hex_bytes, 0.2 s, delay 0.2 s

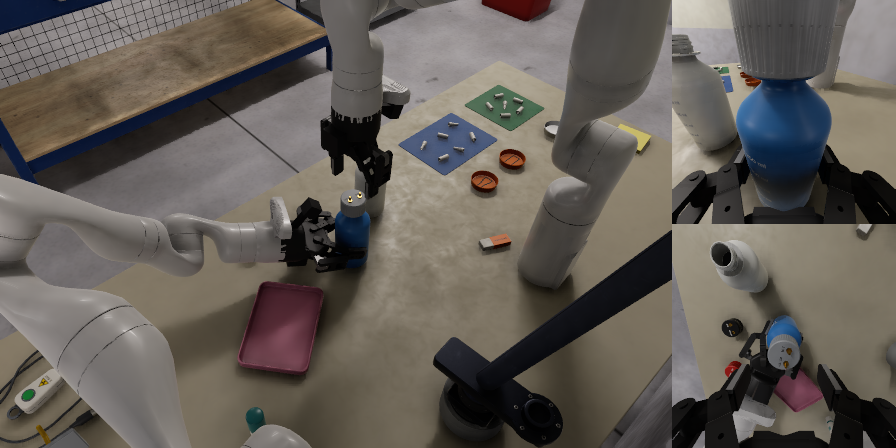R 30 585 645, 0 100 0, 68 0 -73, 73. L 27 743 644, 93 26 27, 28 0 -96, 63. Camera 796, 0 74 68, 100 0 0

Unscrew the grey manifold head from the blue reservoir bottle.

7FF7FE8D97FB80A91A3A88008008008008008005F3
